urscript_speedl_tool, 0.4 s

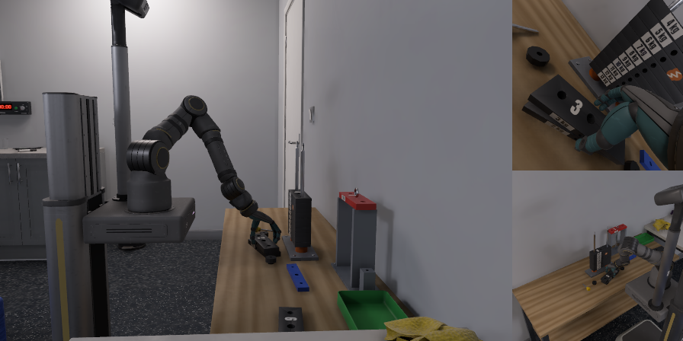R 28 404 1294, 1 100 1, 98 -2 19, 63, tips 13 2 104, 20 77 106, 6 77 105. Base. Camera 438, 0 13 99, 100 0 0

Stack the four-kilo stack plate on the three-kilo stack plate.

speedl(in_tool([0.005, 0.013, -0.193, -0.01, -0.02, 0.12]), a=5)
rq_move(58)
set_thumb([0.000, 0.000, 0.000])
set_index([0.000, 0.000, 0.000])
set_middle([0.000, 0.000, 0.000])
set_base([0.000, 0.000, 0.000])
